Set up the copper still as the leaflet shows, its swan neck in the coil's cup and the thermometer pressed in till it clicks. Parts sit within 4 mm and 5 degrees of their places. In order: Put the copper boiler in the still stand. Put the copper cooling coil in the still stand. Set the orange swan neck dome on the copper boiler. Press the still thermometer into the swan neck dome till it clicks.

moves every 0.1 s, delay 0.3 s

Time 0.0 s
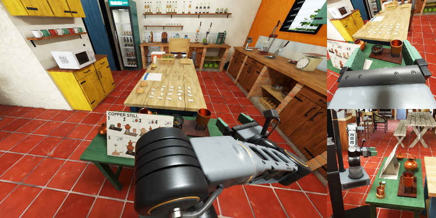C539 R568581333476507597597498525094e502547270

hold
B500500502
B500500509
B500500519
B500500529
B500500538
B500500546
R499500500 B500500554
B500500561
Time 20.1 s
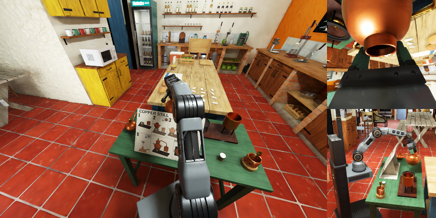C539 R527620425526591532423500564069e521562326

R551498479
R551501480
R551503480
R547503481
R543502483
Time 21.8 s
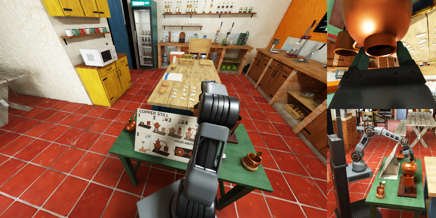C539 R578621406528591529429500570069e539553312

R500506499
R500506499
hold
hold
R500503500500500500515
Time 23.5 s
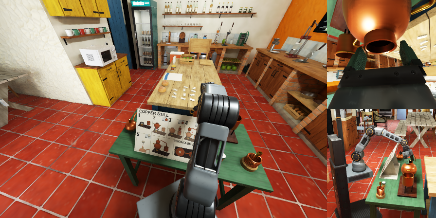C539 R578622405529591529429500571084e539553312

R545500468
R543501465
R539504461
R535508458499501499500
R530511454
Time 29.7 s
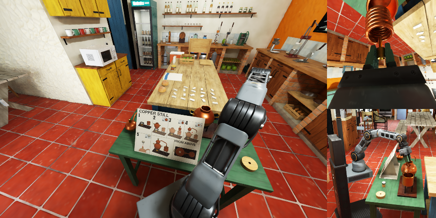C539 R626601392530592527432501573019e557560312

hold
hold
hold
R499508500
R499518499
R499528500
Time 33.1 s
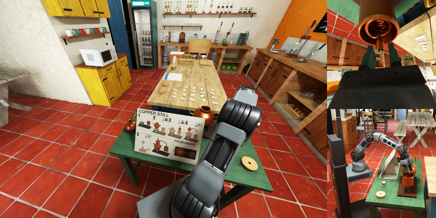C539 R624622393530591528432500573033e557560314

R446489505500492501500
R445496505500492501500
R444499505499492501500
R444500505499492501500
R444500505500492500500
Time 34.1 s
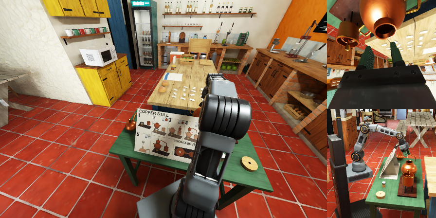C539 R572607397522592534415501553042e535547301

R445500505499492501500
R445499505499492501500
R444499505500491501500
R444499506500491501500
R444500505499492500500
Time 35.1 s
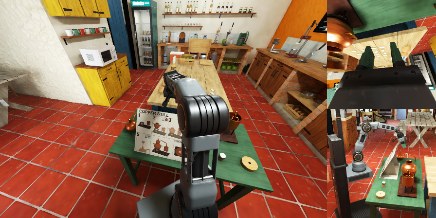C539 R513606402511592537403501526042e522547301

R444499505499492501500
R444499505499492500500
R445500505500492500500
R445501505500491500500
R445503505500491501500
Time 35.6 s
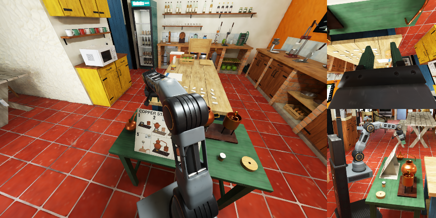C539 R483606405504593537401500511042e513551308

R446511503500492501500
R448519502500492501500
R454529500500492500500
R462538498500492500500
R473546496500492500500
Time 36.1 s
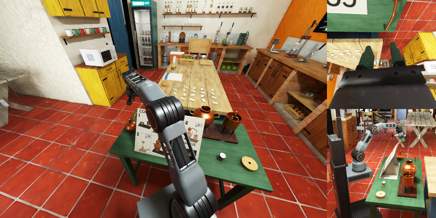C539 R451609407498593537400500494042e497563318

R482550495500492501500
R490551494
R495547494500498500500
R498537495
R499524496
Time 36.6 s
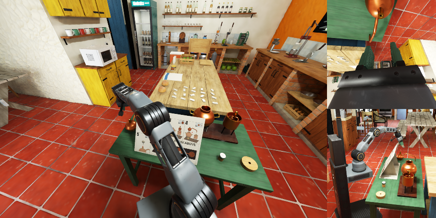C539 R436629405493593536402500481042e491569321

R500511498
hold
hold
R501500500
hold
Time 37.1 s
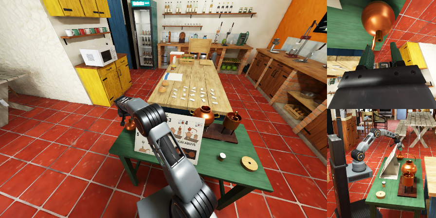C539 R434646403493593535402500480042e488572322

R500501500
R501506501500498500500
R501512503500497500500
R501517504
R500519504500499500500
R500519502
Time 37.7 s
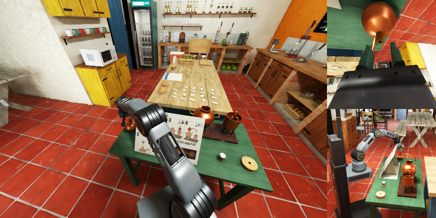C539 R435647403492593535402500478042e489572323

R500515502
R500508501
hold
hold
R500500500500500500460
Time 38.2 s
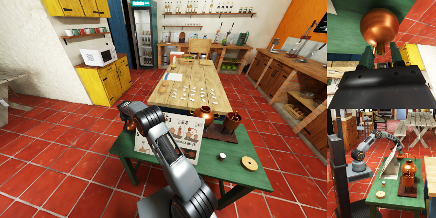C539 R435656405492593535403500476042e487576325

R500500500500500500460
R500500500500500500460
hold
R500500500500500500463
hold
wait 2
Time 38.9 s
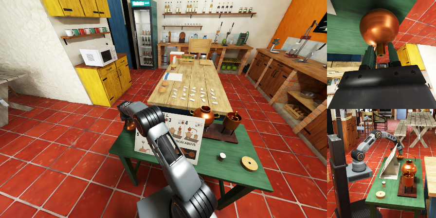C539 R435656405492593535403500476027e487576325

hold
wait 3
R500489500
R500477500
R501460503
R502450505
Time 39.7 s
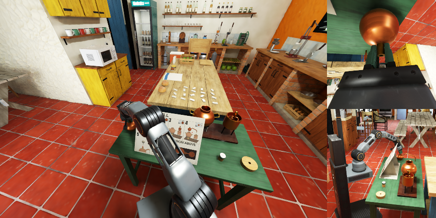C539 R435655405492593535403500476017e487576325

R503444509
R505444510500501500500
R513446510500506500500
R524450508501511500500
R538460505501516500500
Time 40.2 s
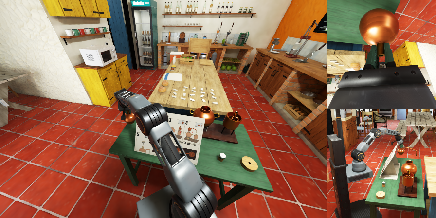C539 R436630408492594534403500477017e490571323

R548470501500518500500
R554477498500519500500
R556481497500519500500
R557483496500519500500
R557483496500519500500
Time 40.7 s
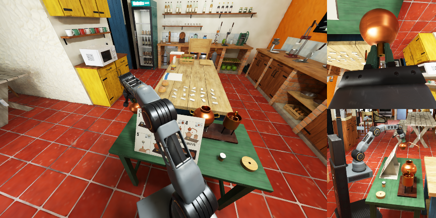C539 R453612410500593536400500501017e497565321

R557483496500519500500
R557483496500519500500
R557484496500518499500
R557484496500518499500
R557486496500519500500
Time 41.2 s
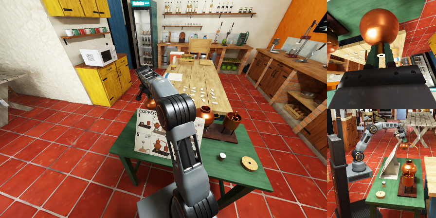C539 R483603409512593534407499536017e509555314

R557488496500519500500
R558490497500519499500
R558492497500519499500
R558495497500519500500
R558496497500519500500
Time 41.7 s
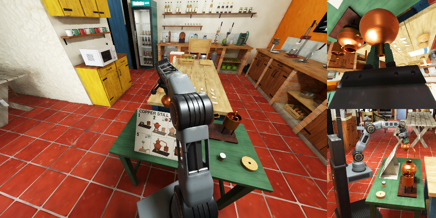C539 R517595406524593527426500568017e520551309

R558498497500519499500
R558501498500518499500
R558503498500515500500
R558504498500512500500
R555504498500507499500
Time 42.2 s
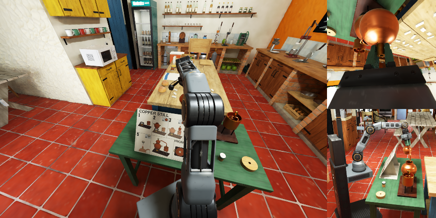C539 R544593405531593518451500587017e527551311

R550504499
R539503499
R526502499
R512500500
hold
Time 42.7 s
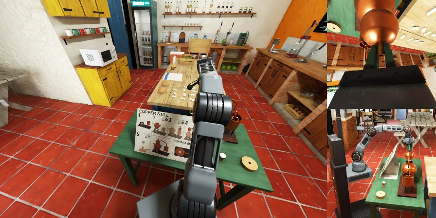C539 R573596404533593513464500593017e536554315

R500500500
hold
hold
R499503499
R498507498
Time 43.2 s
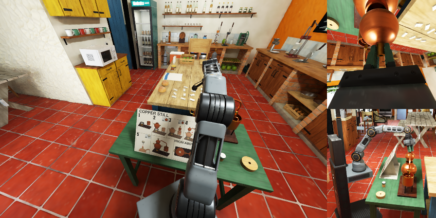C539 R578596404533593513464500593017e538555316

R498509498
R499509499
R500508500
R500508500499500500500
R500508500
R499508500
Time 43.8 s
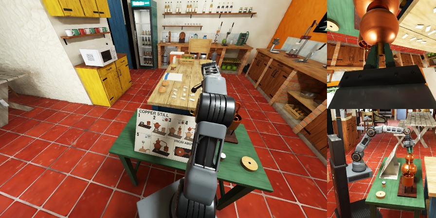C539 R578600404533593513464500593017e538555315

hold
hold
R500502500
hold
R500503500500500500514
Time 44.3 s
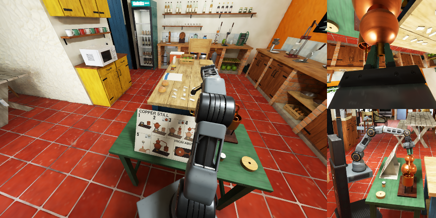C539 R578603404534593513464500593017e538555315

hold
hold
hold
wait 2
R500498500
R500490500
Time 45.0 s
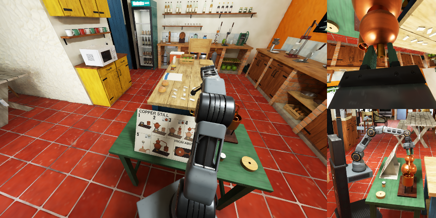C539 R578604404534593512464501593031e538555315

R501480499500499500529
R503472491500495500500
R507470481500490500500
R517482469500486500500
R527498461500485500500
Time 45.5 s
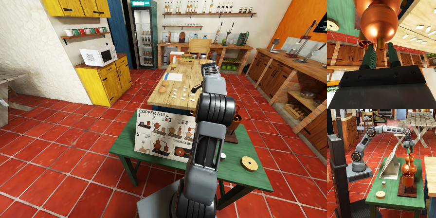C539 R578599403534593513463501593031e538555315

R533506458500484499500
R532507457500483499500
R529510456500483500500
R527516456500484500500
R521523458500484499500
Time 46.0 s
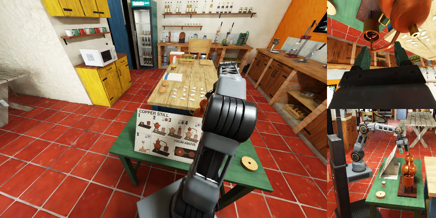C539 R591594383529593523437500578060e538546296

R515530460500484499500
R508537464499483499500
R502542468499483500500
R496546472500483500500
R491548475500484500500
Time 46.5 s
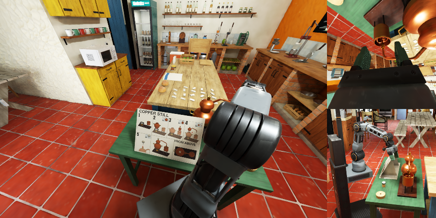C539 R601606363521593531419500558060e536544285

R489549477500484499500
R489549478499484499500
R490549479499485500500
R491550480500487500500
R493549483500492500500
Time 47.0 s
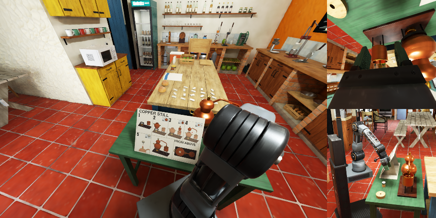C539 R598631349512593536405500531060e535543282

R495545485
R497535490
R498524493
R499512497
hold
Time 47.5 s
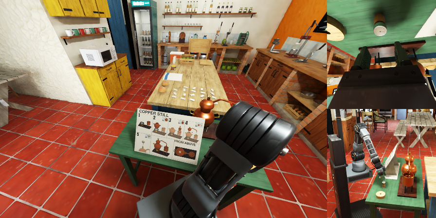C539 R594656340506593537401500516060e544545287

hold
R500499500
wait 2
R501506503
R501513507
R501517508
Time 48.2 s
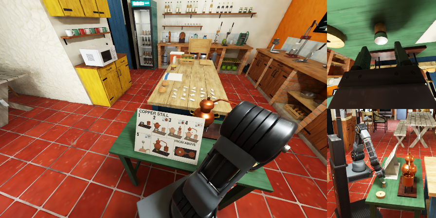C539 R593660338506593537401500516060e547547289

R501517506
R501515504
R500513502
R500508500
hold
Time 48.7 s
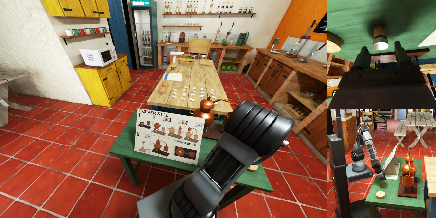C539 R594666341506593537401500516060e553550294

R500500500
R500500500500500500460
R500500500500500500460
R500500500500500500460
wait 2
R500499500500500500460
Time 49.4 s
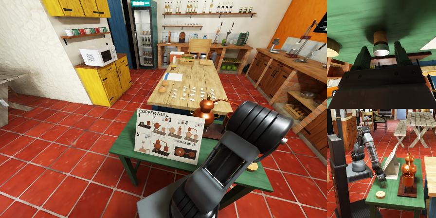C539 R594670342506593537401500516060e555551296

R500499500500500500460
R500500500500500500490
R500500500500500500490
R500500500500500500490
R500500500500500500490
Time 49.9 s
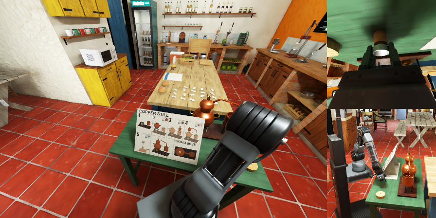C539 R594670342506593537401500516034e555551296

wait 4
R499491500
R499481500
R500472500
R500466501
R500457501
R499451503
R497448510
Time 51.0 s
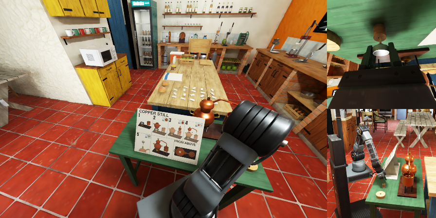C539 R594663342506593537401500516034e550548293

R495449518
R493452525
R492455529
R492456531
R492456532
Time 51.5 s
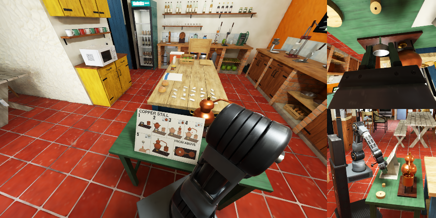C539 R593638346506593537401500516034e536543282

R491456532
R491456532
R491457532
R492457532
R491460535
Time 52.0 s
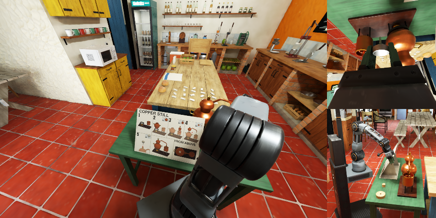C539 R588614362506593536401500516034e532543281

R489464539
R487473544
R486482548
R486492548
R487499544
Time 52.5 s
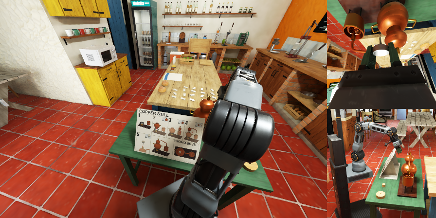C539 R583591382506593536401500516034e537545293

R490502534
R493502522
R497501511
hold
R500500500
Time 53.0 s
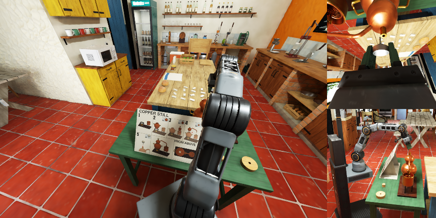C539 R577588403506593536401501516034e540551307

hold
R500501499
R500504499
R500506499501500500500
R500508499
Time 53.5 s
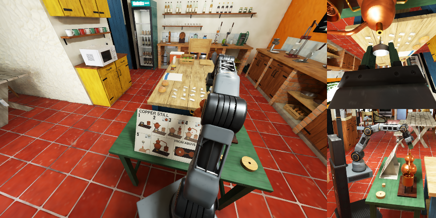C539 R576588406506593537401500516034e541552309

R500509499
R500509500
R500509500
R500509500
R500512500
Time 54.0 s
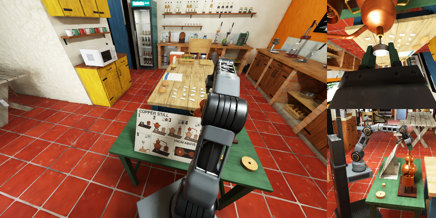C539 R576592405506593537401500516034e540551308

R500513500
R500513500
R500515500
R500516501
R500512500
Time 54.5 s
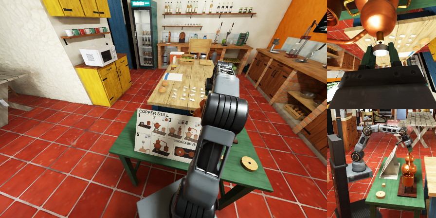C539 R576595405507592538401500516034e540551308

R500512500498500501500
hold
hold
R500507500
R500503500
R500499500
